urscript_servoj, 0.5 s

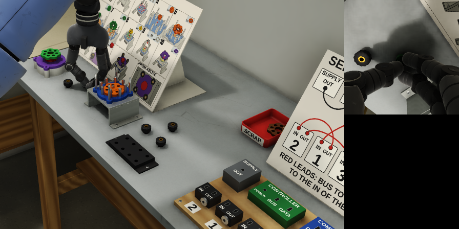R joints 127 2 -129 111 -45 25 -114, 632 99 30, -4 -3 -100, 64 -77 0, 0, tips 0 -9 175, 15 10 178, -15 5 176. Torso joints 546. Camera -159 -977 832, 60 57 -56, 71 -70 5
servoj([2.2191, 0.0342, -2.2472, 1.9413, -0.7800, 0.4377, -1.9975])
rq_move(255)
set_thumb([0.000, -0.009, 0.175])
set_index([0.015, 0.010, 0.178])
set_middle([-0.015, 0.005, 0.176])
set_torso([0.546])

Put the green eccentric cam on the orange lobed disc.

servoj([2.2300, 0.0385, -2.2411, 1.9427, -0.7844, 0.4495, -1.9981])
set_thumb([0.000, -0.004, 0.173])
set_index([0.015, 0.005, 0.176])
set_middle([-0.015, 0.004, 0.176])
